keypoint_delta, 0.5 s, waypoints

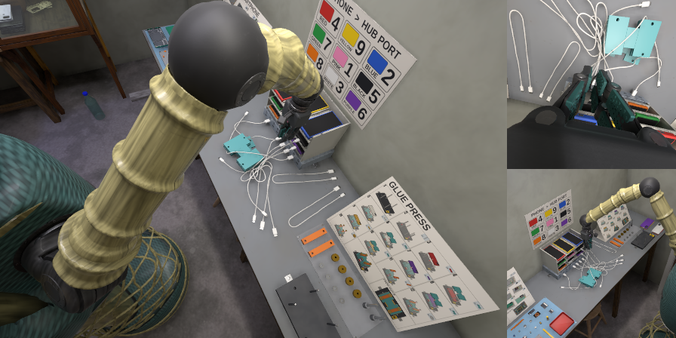R 193 732 549, -6 100 -4, -45 0 89, 11. Base. Camera 943, 9 87 48, 100 -10 0

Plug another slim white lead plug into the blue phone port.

R522505511497500511506500491 B500500500
